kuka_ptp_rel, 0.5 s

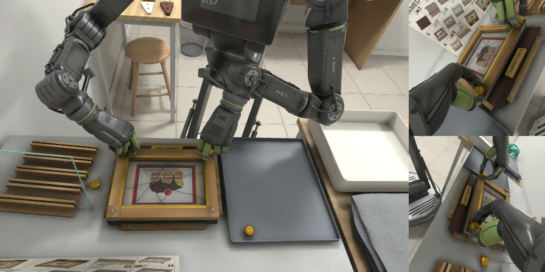R joints 46 29 -46 79 85 -87 -72, 468 -124 860, -1 0 -100, -27 96 0, 17, tips 16 31 124, 23 63 125, 6 64 125, -10 41 57, -22 41 52. L joints 13 25 -45 131 2 -93 45, 366 85 860, 0 -1 -100, -99 12 0, 18, tips 15 -30 124, 24 -63 125, 7 -63 125, -10 -41 57, -21 -41 52. Torso joints 457. Base. Camera 828 210 1452, -64 -20 -75, -39 92 9

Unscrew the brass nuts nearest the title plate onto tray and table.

R: PTP_REL {A1 -11.54, A2 4.77, A3 6.83, A4 17.03, A5 -16.94, A6 14.51, A7 36.95}
R: GRIP(28.5)
R: SET_thumb({thumb_x 1.8, thumb_y -11.4, thumb_z 2.0})
R: SET_index({index_x -0.1, index_y 10.1, index_z 1.4})
R: SET_middle({middle_x 0.1, middle_y 9.0, middle_z 1.7})
L: PTP_REL {A1 6.83, A2 13.10, A3 0.03, A4 -3.77, A5 30.82, A6 20.58, A7 -28.04}
L: GRIP(29.2)
L: SET_thumb({thumb_x -1.6, thumb_y 13.2, thumb_z 2.4})
L: SET_index({index_x 0.6, index_y -8.5, index_z 0.9})
L: SET_middle({middle_x 0.7, middle_y -10.9, middle_z 2.3})
L: SET_ring({ring_x 0.0, ring_y 0.1, ring_z 1.4})
L: SET_little({little_x -0.2, little_y 0.0, little_z 1.4})
SET_torso({t1 1.3})
